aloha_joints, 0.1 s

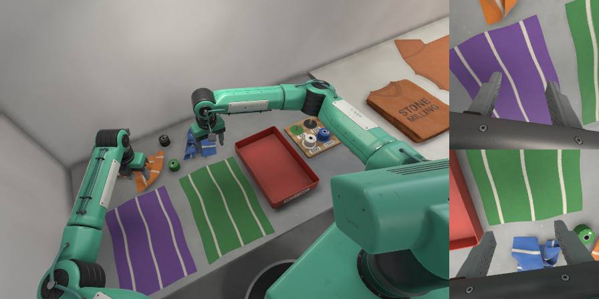R joints 81 21 -76 85 -96 98 -103, 634 -53 229, -3 5 -100, 24 97 4, 73. L joints 84 32 -80 75 83 -95 -1, 712 219 215, 0 0 -100, -68 -73 0, 55. Torso joints 692. Base. Camera 132 204 957, 50 -32 -80, -63 -77 -9
[1.463, 0.566, -1.398, 1.305, 1.447, -1.651, -0.024, 0.50, 1.421, 0.374, -1.329, 1.491, -1.683, 1.710, -1.802, 0.66, 0.692, 0.000, 0.000, 0.000]

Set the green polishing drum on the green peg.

[1.464, 0.566, -1.398, 1.305, 1.447, -1.652, -0.024, 0.50, 1.455, 0.351, -1.366, 1.481, -1.699, 1.721, -1.813, 0.66, 0.691, 0.000, 0.000, 0.000]
